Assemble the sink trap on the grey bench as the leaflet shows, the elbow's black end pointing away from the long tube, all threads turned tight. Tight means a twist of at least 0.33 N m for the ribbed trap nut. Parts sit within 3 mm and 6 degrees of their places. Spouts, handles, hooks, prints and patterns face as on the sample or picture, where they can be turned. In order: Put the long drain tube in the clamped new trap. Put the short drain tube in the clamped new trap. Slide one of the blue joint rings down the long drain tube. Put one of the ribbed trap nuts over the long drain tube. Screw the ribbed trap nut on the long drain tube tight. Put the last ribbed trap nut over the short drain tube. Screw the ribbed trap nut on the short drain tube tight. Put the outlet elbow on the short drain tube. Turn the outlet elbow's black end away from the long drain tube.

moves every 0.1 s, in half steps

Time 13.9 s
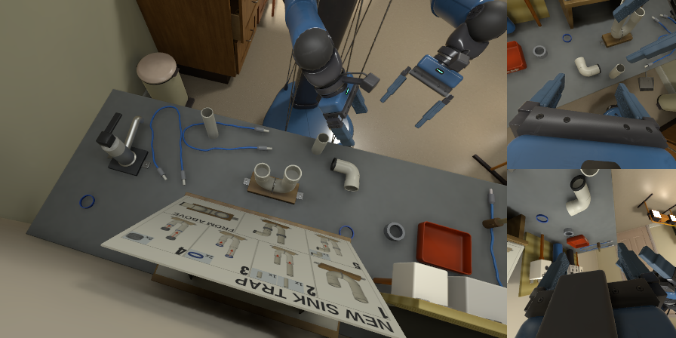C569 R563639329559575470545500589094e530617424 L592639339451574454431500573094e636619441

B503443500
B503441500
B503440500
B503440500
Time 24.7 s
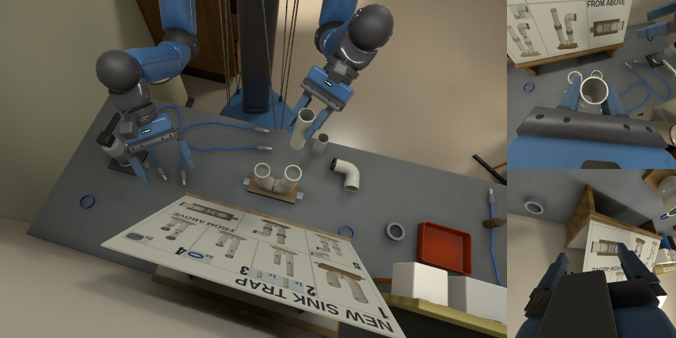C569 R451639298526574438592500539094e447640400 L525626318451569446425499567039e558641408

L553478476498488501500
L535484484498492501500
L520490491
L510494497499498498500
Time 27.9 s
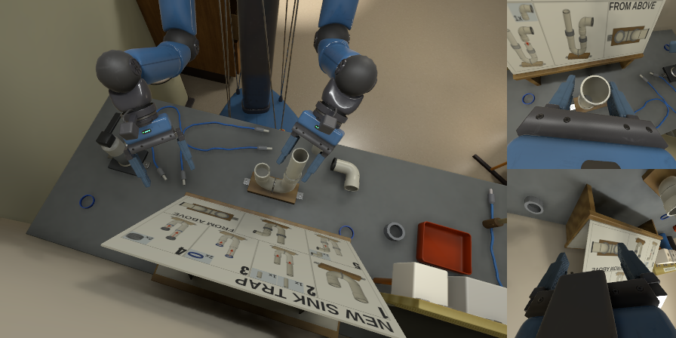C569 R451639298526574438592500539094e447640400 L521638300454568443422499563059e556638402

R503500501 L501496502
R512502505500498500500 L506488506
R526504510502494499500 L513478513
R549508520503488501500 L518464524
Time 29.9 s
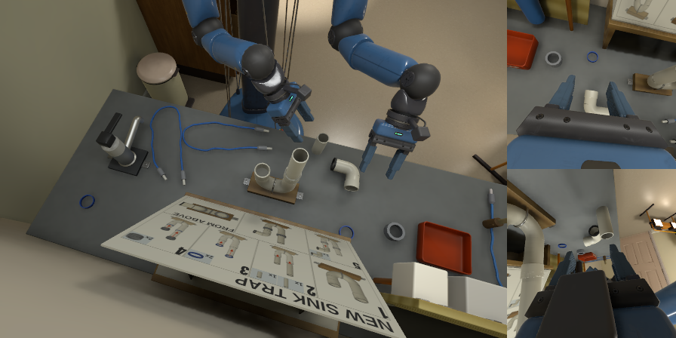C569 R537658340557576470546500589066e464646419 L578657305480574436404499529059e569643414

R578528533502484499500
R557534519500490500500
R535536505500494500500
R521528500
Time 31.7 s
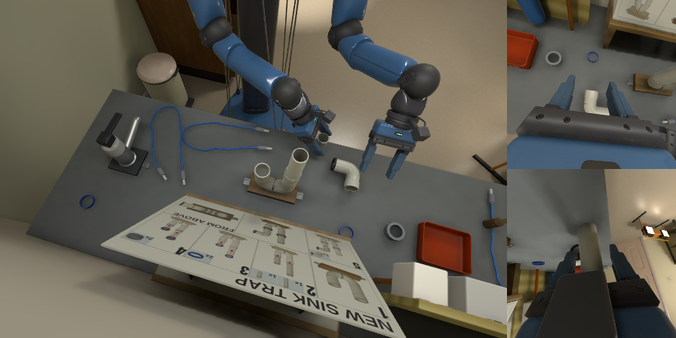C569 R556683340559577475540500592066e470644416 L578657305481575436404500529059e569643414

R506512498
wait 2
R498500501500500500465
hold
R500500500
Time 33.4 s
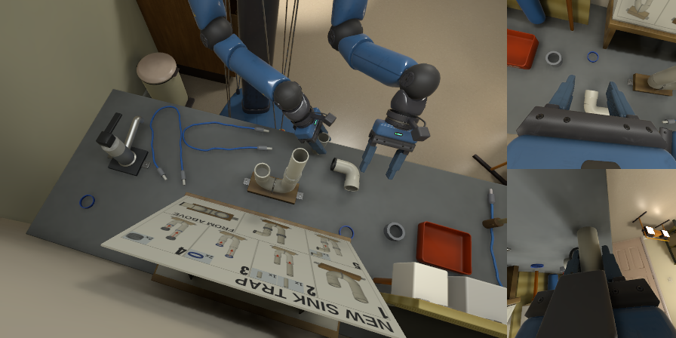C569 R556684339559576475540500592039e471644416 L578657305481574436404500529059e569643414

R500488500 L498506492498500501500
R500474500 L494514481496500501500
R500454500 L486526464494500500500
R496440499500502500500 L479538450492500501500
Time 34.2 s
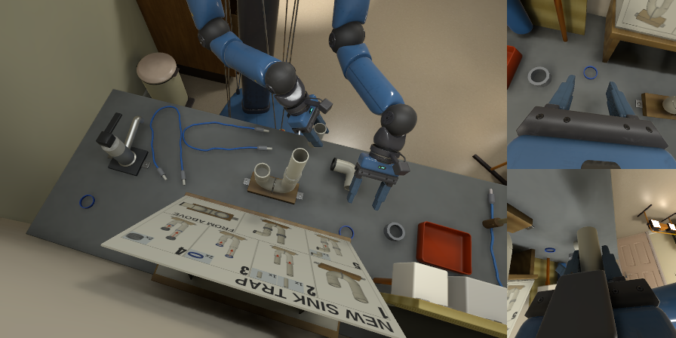C569 R547666336558575470546500589039e468644416 L572671286478567429404500529059e568640406

R409462473500518500500 L483542455494498500500
R409464473500518500500 L489534468496498499500
R409464473501516502500 L494524481
R409462473501514504500 L497516490
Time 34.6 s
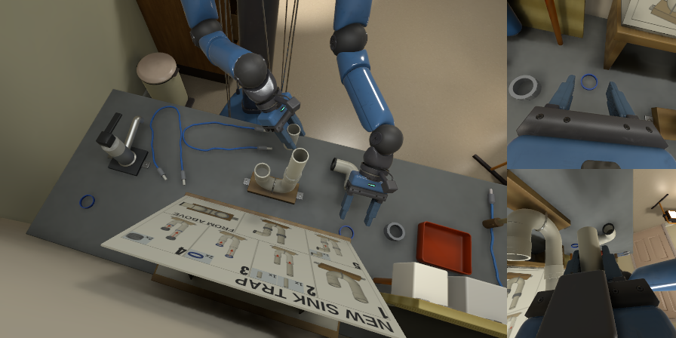C569 R527658330554576463558499582039e463645418 L569679279479564426404500528059e568637401

R411460472501514504500
R413460472501516504500 L499502498
R417462472501514502500
R425468476500514500500
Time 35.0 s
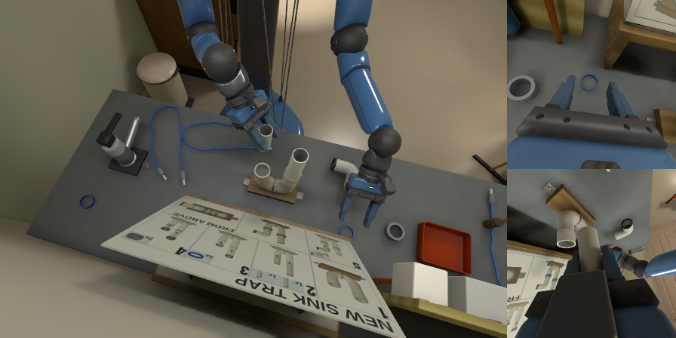C569 R507649324548577458566500575039e460645415 L569681278479564426404500528059e568637400

R437474481500512500500
R449480487500510500500
R468486492500508500500
R482492495
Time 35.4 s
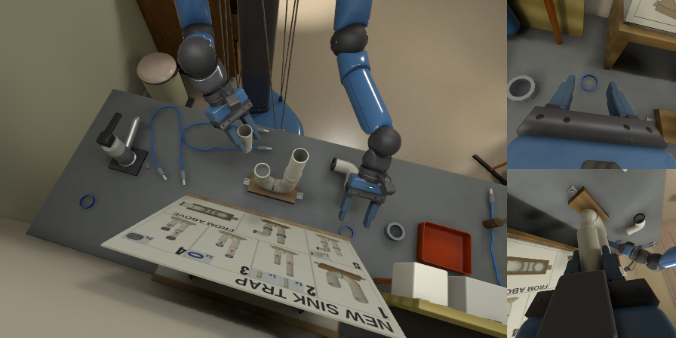C569 R496645321545577454572499569039e458645413 L568680278479564426404500528059e568637400

R491494497
hold
hold
hold
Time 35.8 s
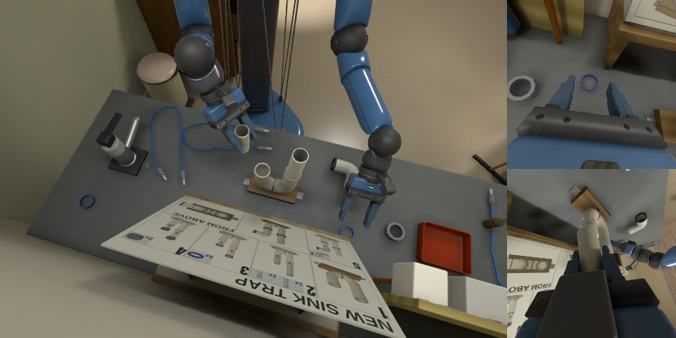C569 R495644320545577454572499569039e457644412 L569681278479564426404500528059e568637400

R508502493 L498506494
R518502484 L498514488
R532502469 L496524480
R542504455499500498500 L494530477
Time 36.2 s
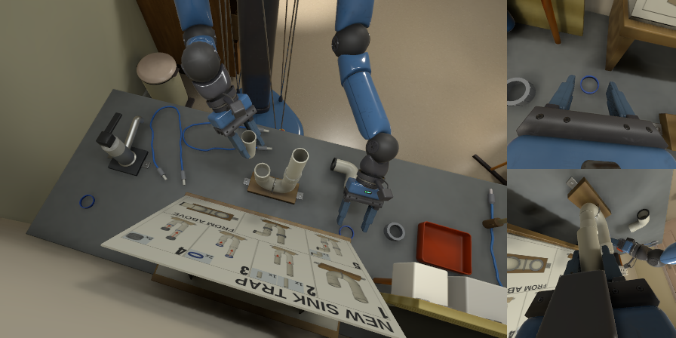C569 R500645315545577454572499569039e459643409 L568684275479564426404500528059e568635397

R545508452501500497500 L494530477
R543510457 L496526480
R529518472 L496520487
R513526487499502498500 L497512490500500500481
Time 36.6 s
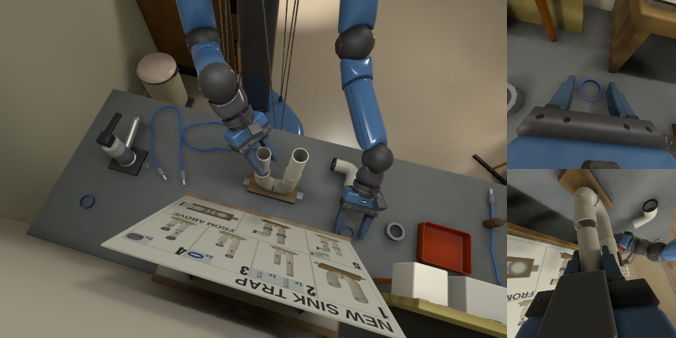C569 R508648307546577455572498569039e463640402 L567690271479564426404500528059e568631391

R503526497 L499506496
R500520500 L499498498
R500518500 L500492500
R501520502 L500484500
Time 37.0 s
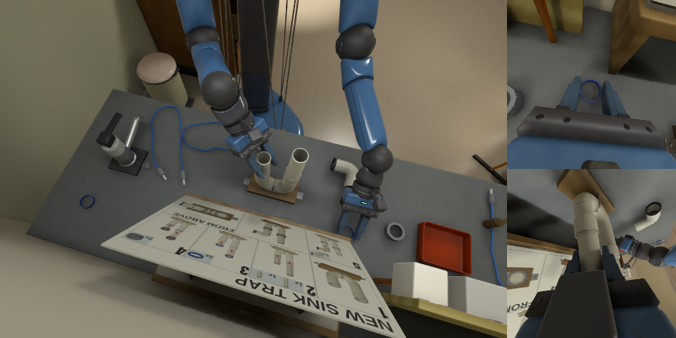C569 R508653307546576454573498569039e462641404 L567689270479564426404500528040e568630389

R500524500 L501476502
R501528502 L500466500
R499524503 L500470500
R499516503 L500478500
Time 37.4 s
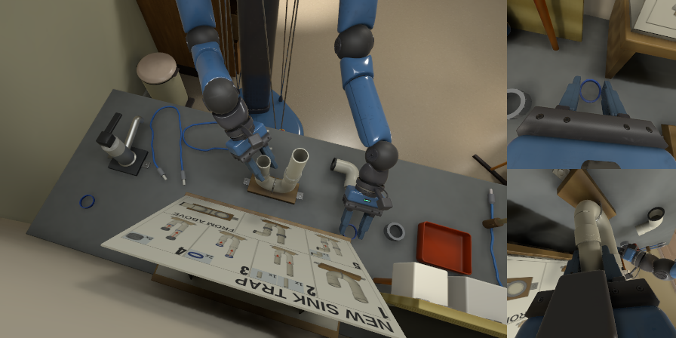C569 R508658307546576454573498569039e462642406 L567683270479564426404500528040e568631391

R500512500
L500498500
hold
hold
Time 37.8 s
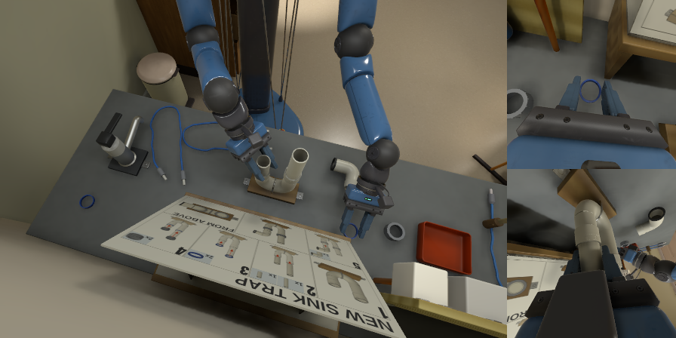C569 R508658307546575453573499569039e462642406 L567682271479564426404500528040e568631392

hold
hold
R500512500504500501520
hold
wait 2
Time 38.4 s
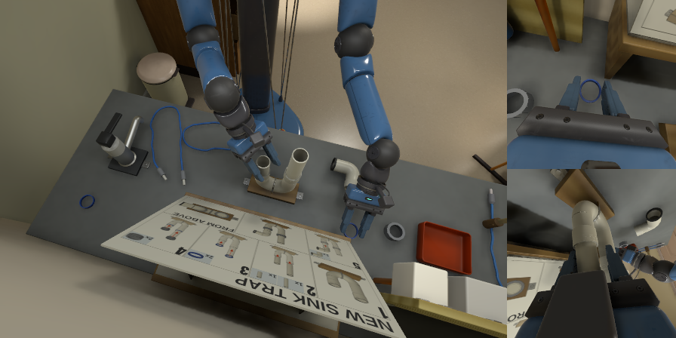C569 R509658308546576454572498569058e462642406 L567682271479564426404500528040e568631392

R494512494
hold
R496494499 L496496501500502500500
R491482511 L495484510499504503500
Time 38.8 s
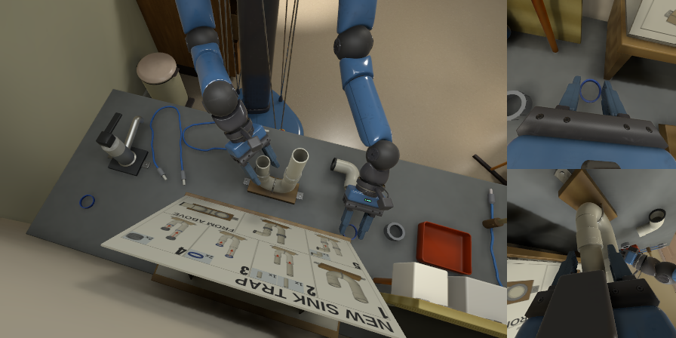C569 R507659307546577455573497569059e461642406 L566682270478564427404500529040e568632392

R484466522 L490466522499506503500
R476452529 L484446535501510502500
R462448531 L479428540500512500500
R447454530498502501500 L477418539498514501500
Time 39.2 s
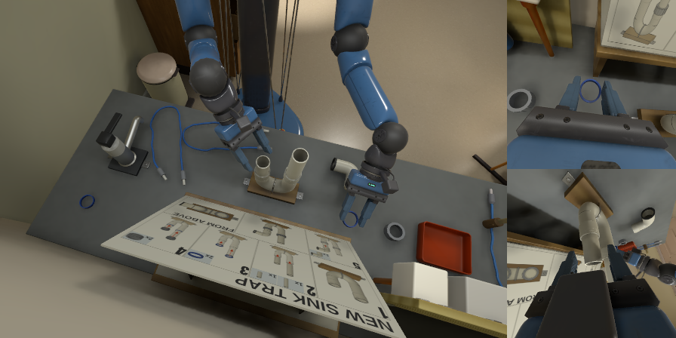C569 R501649313545576454573498568059e460643408 L563669278472564428407499536040e567636398

R427472522498508501500 L474410536498514501500
R405492512499514503500 L473406532499512498500
R394506503499516504500 L471404526499510496500
R392514497499516504500 L469404521497510497500
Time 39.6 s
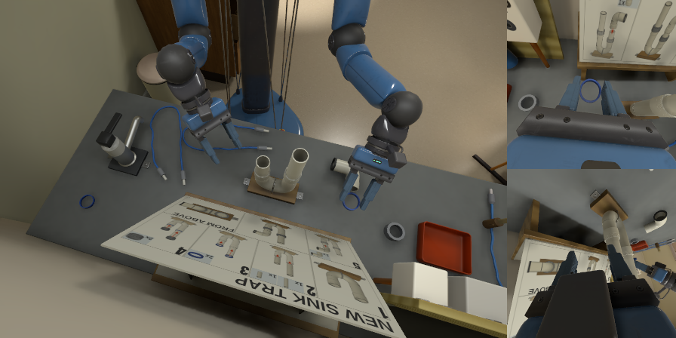C569 R483647315540576449579500562059e455645413 L558651284468563430410501543040e566637401

R393518493501518502500 L463406516497510499500
R392516491503518501500 L455408517500510500500
R391516487503518501500 L449412519500512500500
R392516485504518501500 L442416523500514500500
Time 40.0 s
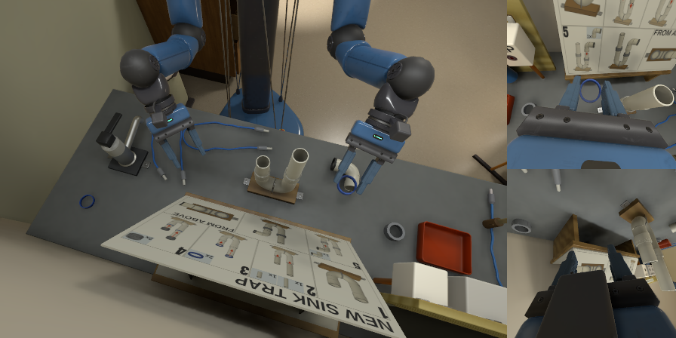C569 R456651313532578445587500550059e450645414 L547629289462563432414502551040e565635397

R393512482504516499500 L433424528500518500500
R393508480504516499500 L427434534503520501500
R395508480503516497500 L425450541503524501500
R395504480503516497500 L426464545503526501500
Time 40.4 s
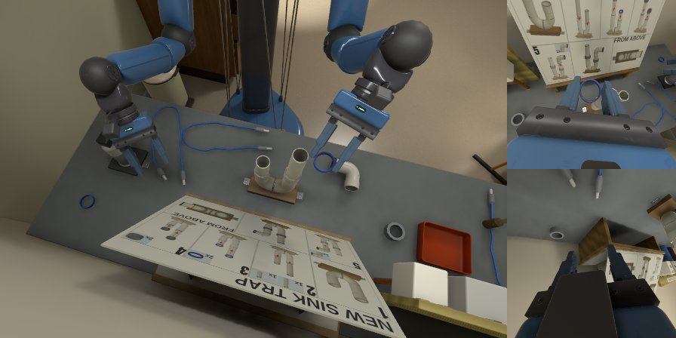C569 R432654309527579444592496539059e443643409 L531616297451563440423502564040e561632392

R395502482503514497500 L438488543503524501500
R395502482501516496500 L456512533503518501500
R394504484501516496500 L475524519502510499500
R393504487499516496500 L490520508
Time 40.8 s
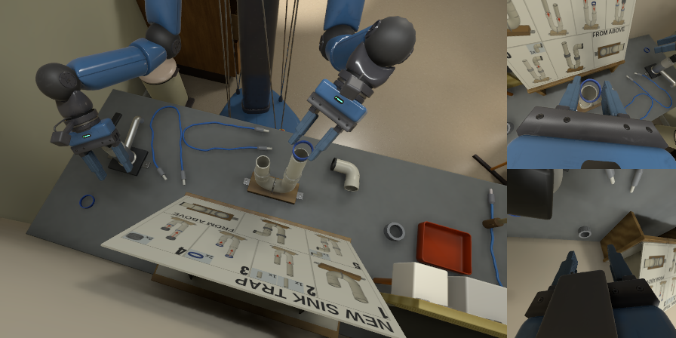C569 R408654305523578442596492528059e434639403 L522618303445564446431501572040e558633393

R393510488497520497500 L499514503
R393518493494522500500
R396530498492522502500
R403544504491524505500
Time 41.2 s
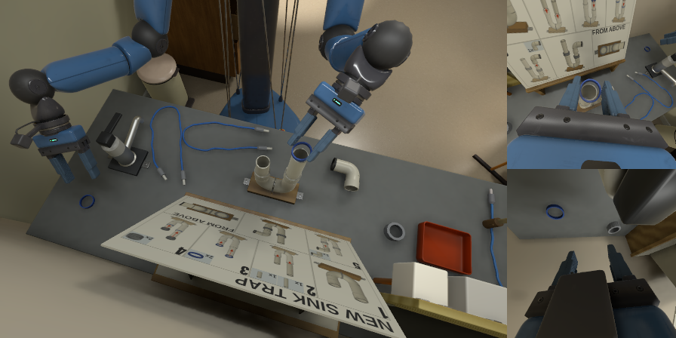C569 R385660303514575436599493513059e425636401 L522619303445564447431501572040e558634395

R416558508492524507500
R432570510492520509500
R453570503493516511500
R477562493496510508500
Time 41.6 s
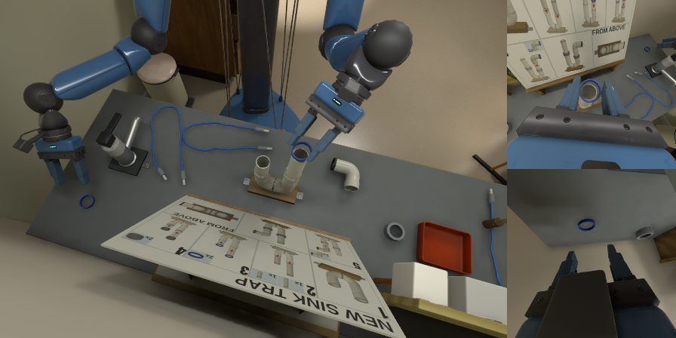C569 R371674304501572431600499499059e424637405 L522619303445564446431501572040e558634395

R494546487499504504500
R499528485499502503500
R501514491 L500500500
R501506497
